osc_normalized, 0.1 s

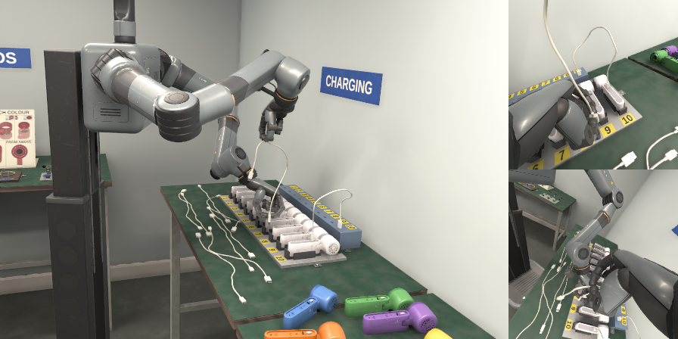R 476 -114 364, -13 -7 -99, -16 99 -5, 0, tips 18 38 108, 24 50 109, 6 45 63, -14 43 56. L 504 -48 106, 9 -40 -91, -97 -26 1, 0, tips 17 -34 108, 24 -53 109, 6 -44 68, -13 -40 59. Base. Camera 438 -1431 627, 1 97 -25, 100 1 5

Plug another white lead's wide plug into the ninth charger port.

[0.070, 0.078, -0.022, 0.002, -0.009, -0.083, 0.99, 0.000, 0.000, 0.000, 0.000, 0.000, 0.000, 0.000, 0.000, 0.000, 0.000, 0.000, 0.000, 0.105, 0.098, 0.023, -0.002, 0.007, 0.073, 1.00, 0.000, 0.000, 0.000, 0.000, 0.000, 0.000, 0.000, 0.000, 0.000, 0.000, 0.000, 0.000, 0.000, 0.000, 0.000]
